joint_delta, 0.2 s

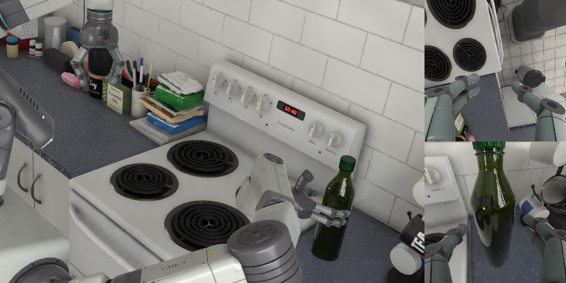R joints -42 140 56 93 -140 57 1, 818 -283 158, 92 -25 -31, -26 -97 0, 94, tips 0 -56 145, 12 55 147, -12 55 147. L joints 154 43 -108 76 -59 116 -162, 526 253 348, -1 0 -100, -96 28 1, 53, tips 0 36 146, 12 -34 147, -12 -34 147. Torso joints 160. Camera -317 -892 964, 66 58 -47, 70 -70 11

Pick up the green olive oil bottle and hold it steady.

R487517499453506471488490t500506500i500495500m500495500 L500500500500500500500501t500500500i500500500m500500500
